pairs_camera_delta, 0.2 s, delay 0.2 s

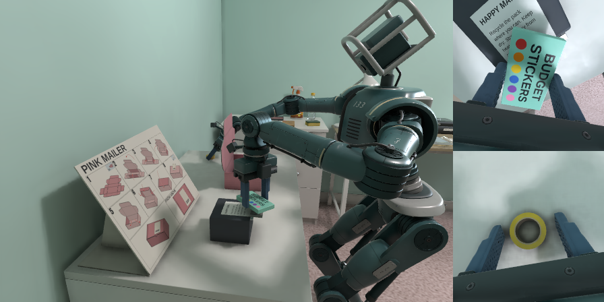R -81 21 1471, -59 73 34, 18 -29 94, 66. L 79 132 786, 2 95 30, 84 -18 51, 55. Base. Camera 483, -1 -95 -30

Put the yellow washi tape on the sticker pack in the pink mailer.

R: position x=+0 y=+2 z=+0 rotation rx=-0.3 ry=+0.0 rz=-0.1 grip=-1 | L: position x=-8 y=-45 z=+122 rotation rx=+1.0 ry=+30.9 rz=+9.9 grip=-4 | base forward=+0 left=+0 turn_left=+0.0
